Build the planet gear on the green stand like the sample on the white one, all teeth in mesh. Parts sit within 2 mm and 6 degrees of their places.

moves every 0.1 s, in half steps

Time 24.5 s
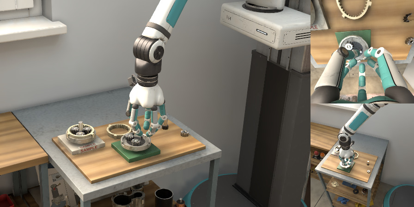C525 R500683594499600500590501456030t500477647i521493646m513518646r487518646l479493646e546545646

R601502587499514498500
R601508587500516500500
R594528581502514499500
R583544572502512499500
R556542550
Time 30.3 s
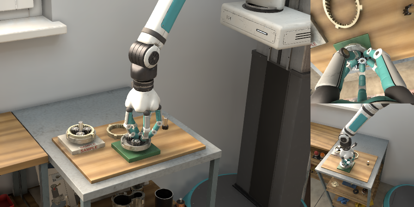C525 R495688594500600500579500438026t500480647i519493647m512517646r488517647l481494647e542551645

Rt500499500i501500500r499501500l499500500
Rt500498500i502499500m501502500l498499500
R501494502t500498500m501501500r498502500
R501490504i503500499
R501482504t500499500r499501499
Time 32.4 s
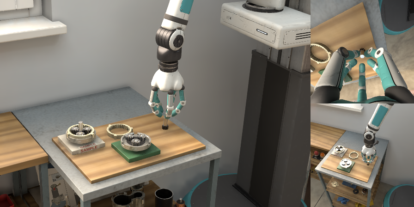C525 R513686629500600500574500433027t500478646i520493646m513517646r487517646l479493646e547531659

R501520502t500501500i499500500m500501500r501500500l499500500
R503524503t500499501i502500501m501501501r499501501l499500501
R503518503
R501512502
hold
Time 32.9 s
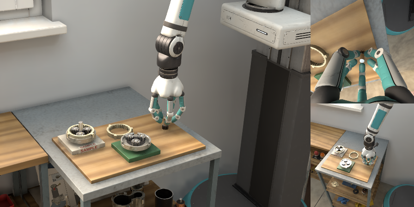C525 R513691629500600500574500433028t500478647i521494647m513518647r487517647l479493647e544535656

hold
hold
Rt500504500i496501500m498497500r502497500l504501500
Rt500505500i495501500m497496500r503496500l505501500
Rt500505500i495501500m497496500l505501500
Rt500505500i494502500m497496500r504496500l505502500
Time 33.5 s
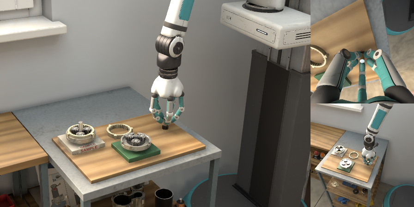C525 R513691629500600500574500433020t500482647i517494647m511515647r489514647l483494647e544535656

Rt500505500i494502500m497496500r503496500l505502500
Rt500505500i494502500m497496500r503496500l505502500
Rt500505500m497495500r503496500l505502500
Rt500502499i496501498m498497498r502497498l504501498
Rt500504497i493502495m496495496r504494495l506502495
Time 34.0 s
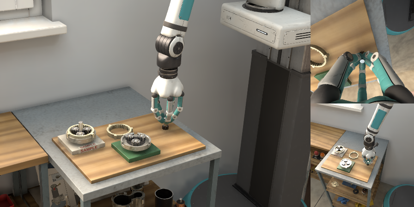C525 R513691629500600500574500433010t500488648i512496648m508511648r492511648l487496648e544535656

R501500504
R497492499m497496497l505502496
R495476491
R481452471
R465428444
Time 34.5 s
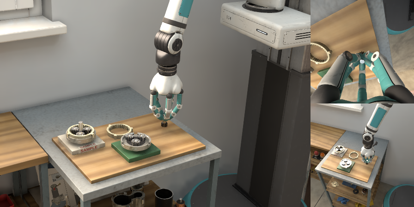C525 R511687626500600500574500432009t500488646i512496646m508510646r492510646l488496646e546533657

R451430422500498500500
R445456409
R441482404500498500500
R441494404
R447496417498498501500
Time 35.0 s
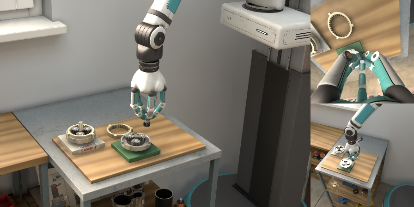C525 R496677601500600501575501434009t500488646i512496646m508510646r492510646l488496646e546539651

R460498436
R475500460
R490506482
R497506497
hold
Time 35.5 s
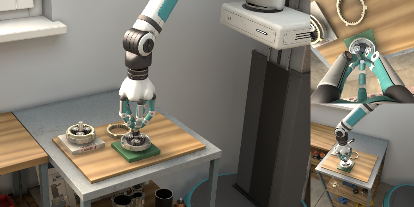C525 R490678591500600500575500434009t500488646i512496646m508510646r492510646l488496646e543547647

hold
R501498504r504495497l505501498
hold
R501498504500498500500
R501500504502494499500
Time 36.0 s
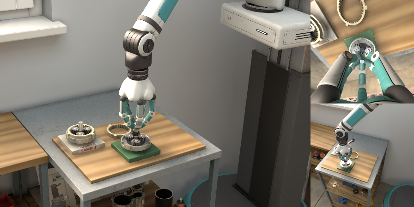C525 R490678591500600500576500435009t500488646i512496646m508510646r492510646l488496646e543547647

R501502504502494499500
R501504504502496499500
R501506502500498500500
R501510502
R501512502
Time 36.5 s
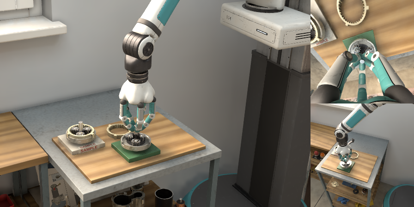C525 R490681591500600501578501437009t500488646i512496646m508510646r492510646l488496646e543549646

R501512504
R501508504
hold
hold
R501498502
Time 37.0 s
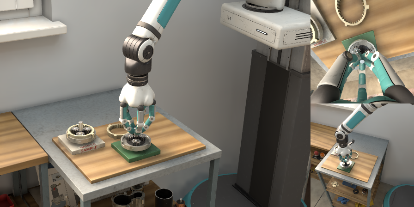C525 R490682591500600501578501437009t500488646i512496646m508510646r492510646l488496646e542550645

hold
Rt500502499i497501499m499498499r502498499l502501499
R501500502t500501500i499500500m500499500r500499500l501500500
Rt500499500i501500500m500501500r500501500l499500500
R501500502m500501500r499501500
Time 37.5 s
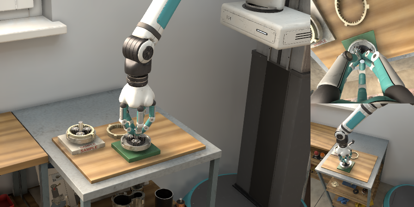C525 R490683591500600501578501437012t500487647i513496647m508511647r492511647l487496647e542551645

R501500502t500499499i501500499m501501499l499499499
Rt500498500i501499500r499501500l498499500
Rt500495500i505498500m503504500r497504500l495498500
R501496504t500491500i509497500m505507500r495507499l492498500
R501486504t500489500i511497500m507509501r494509500l490497500
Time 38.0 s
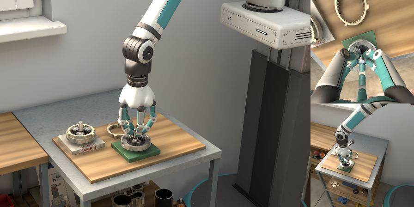C525 R490683591500600501578501437023t500480646i518494646m511516646r489516646l481494646e542551645

R499472503498500501500t500488500i512496500m507510500r493510500l488496500
R498468507t500488501i512496501m508511501r493510501l488496501
R495472515498502501500t500489500i512496500m507511500r492510500l488496500
R485482535500508500500t500489500i512496500m508511500r492510500l488496500
R469490562500516500500t500489500i512496500m507510500r492510500l488496500
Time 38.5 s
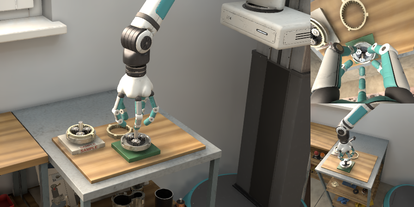C525 R488677596500600500575501434059t500463647i535489647m522531646r478530646l465488646e543546648

R457506583499522498500t500488500i512496500m507510500r493510500l488496500
R451524596500526500500t500488500i512496500m507510500r493510500l488496500
R455546590500524500500t500488500i512496500m507510500r493510500l489496500
R465564570500518500500t500491500i509497500m506508500r494508500l491497500
R478564546500512500500i506498500m504505500
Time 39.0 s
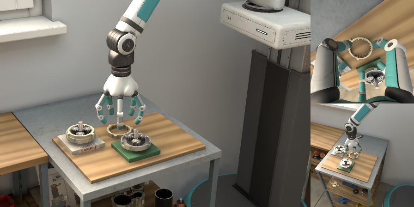C525 R477688617501600500560500420092t500446647i551483647m532544646r468543647l449483647e533549657

R490542520m502502500
R498518507
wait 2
R501498502
hold
R501502502
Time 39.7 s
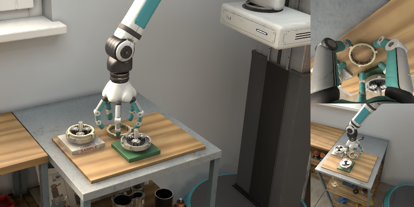C525 R476692619500600500559500420095t500444647i553483647m533545646r467545647l447483646e531553657

R501506504
R501512504
R501518502
R501518502
R501512502
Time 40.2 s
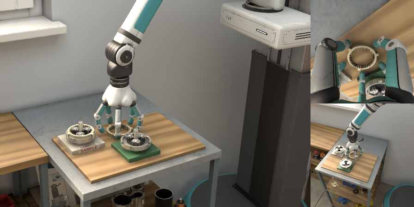C525 R476696619500600500559500420095t500444647i553483647m533545646r467545647l447483646e530556656

R501504502
R501500502
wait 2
Rt500504500i497501500m498497500r502497500l503501500
Rt500507500i493502500m496494500r504494500l507502500
Rt500510500i490503500m494492500r506492500l510503500
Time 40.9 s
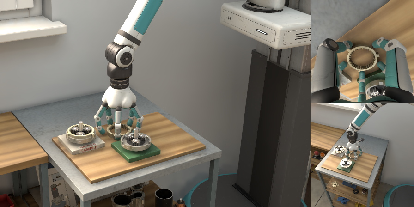C525 R476697619500600500559500420087t500449647i549484647m530542646r469542647l451484647e530556656

Rt500501500i498501500m499499500r501499500l501501500
Rt500504499i495502499m497496499r504495499l505502499
Rt500504499i495502499m496495499r504495499l506502499
R501492502t500506499i493502499r504494499l507502499
R503480501500502500500m497496499r503494499l506502499
R509452488500512500500l506502499
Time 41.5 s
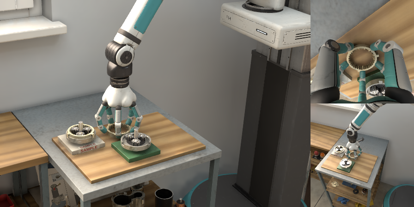C525 R476696619500600500559500419077t500453646i543486646m527537646r473538646l455485646e530555657

R517418469500526500500
R531404444500546500500m498497500
R544414421500568500500
R549444411500576500500
R547476411500574500500
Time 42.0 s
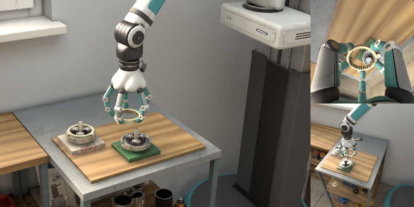C525 R485676602500600500515500401076t500453646i543486646m527536646r473538646l455485646e541544652

R537508432500558500500
R522534460498536501500
R512542485497518499500
R504532499
R501518502
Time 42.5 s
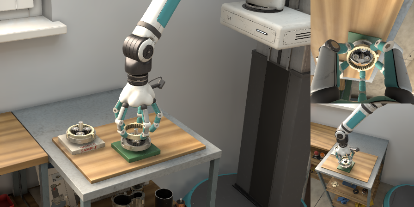C525 R490683591500600500484500401076t500453646i543486646m527536646r473538646l455485646e542551646

hold
hold
Rr501494499
hold
R501498502
R501500502500502500500
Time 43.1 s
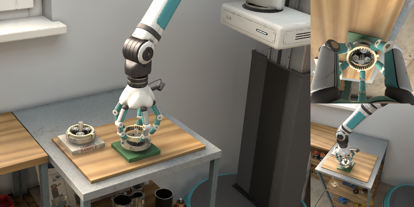C525 R490684591500600500484500401076t500453646i543486646m526536646r473538646l455485646e542551645

R503502501
R503504501
R501506502
R501510502
R501512502
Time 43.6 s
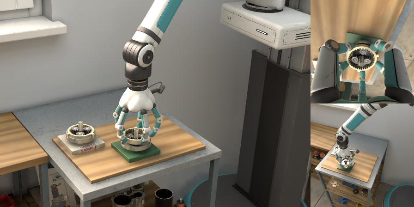C525 R491686591500600500484500401076t500453646i543486646m526536646r473538646l455485646e542553645

R501512502
R501508502
hold
R501498502
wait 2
Rt500502500i498501500m499499500r501497500l503501500
Rt500501500i499500500m500500501r500500501l501500500
Rt500499500i501500500m500501500r500501500l499500500
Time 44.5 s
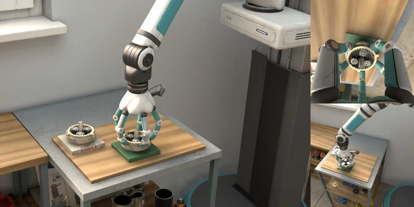C525 R491688591500600500484500401077t500453647i543486647m527537647r473538647l454485646e541554644

Rm501501500r499501500
Rt500499500i502499500l499500500
Rt500498500m501501500r499501500l499500500
Rt500494500i505498500m503504500r497504500l496498500
Rt500493500i507498500m505506500r496505500l494498500
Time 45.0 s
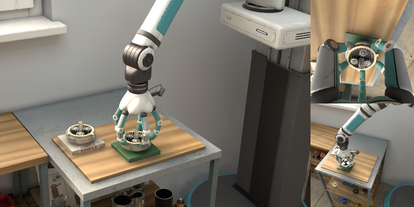C525 R491688591500600500484500401082t500450647i546485647m528538647r472540647l452485646e541554644

Rt500495500
Rm503504500l497499500
Rl499500500
hold
R501492504i501500500r499500500
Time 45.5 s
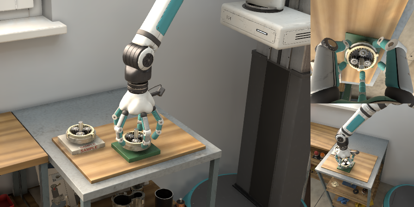C525 R491688591500600500484500401093t500445647i551483646m532544647r469544647l448483646e541554644

R501482504
R501460502
R501438502
R501420502
R501410504
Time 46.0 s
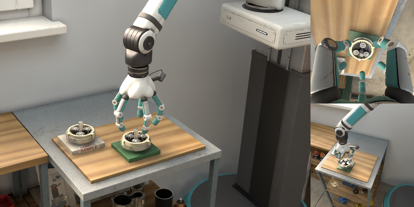C525 R490674591500600500484500401094t500445647i552483646m532544647r468544647l448483646e544546647

R501414504
R501428502
R501454502
R501480502
hold
